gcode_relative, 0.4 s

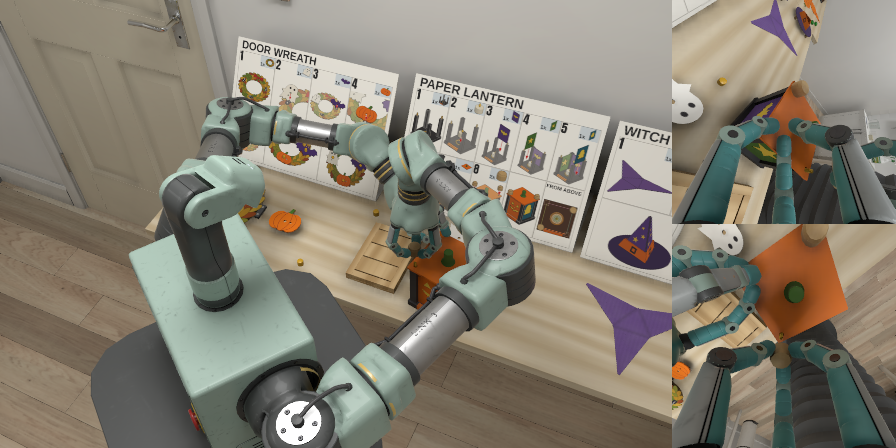R 423 148 183, 0 0 -100, -58 -82 0, 18, tips 0 -20 146, 12 7 146, -15 8 146. L 506 186 142, 25 -82 -52, 15 -50 85, 13, tips 0 15 147, 13 -7 147, -12 -7 147. Base. Camera -61 -661 1312, 25 62 -74, 88 -46 -8

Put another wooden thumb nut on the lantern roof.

T1 G91 G1 X0.7 Y1.4 Z-27.2 A0.0 B0.0 C-0.5 S2.9
T1 M100 (index) 1.1 -0.5 0.1
T1 M100 (middle) -0.3 -0.5 1.0
T2 G91 G1 X0.0 Y0.0 Z0.0 A0.0 B0.0 C0.0 S24.7
